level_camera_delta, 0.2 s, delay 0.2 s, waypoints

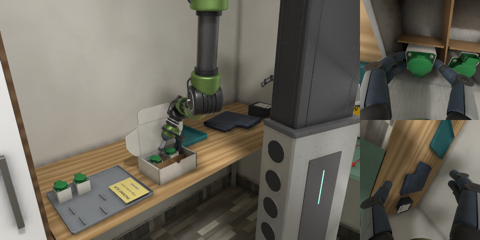R 468 362 1354, -59 74 32, -77 -64 7, 118, tips 0 -68 146, 12 67 147, -12 67 147. L -63 588 1155, -3 99 17, -75 9 -65, 53, tips 0 36 145, 12 -35 146, -12 -35 146. Base. Camera 653, -1 35 94, 100 3 0

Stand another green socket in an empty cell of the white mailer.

R500500499500499499499t500500500i500499500m500499500 L490440480501500499505t500502500i500497500m500497500 B500500500
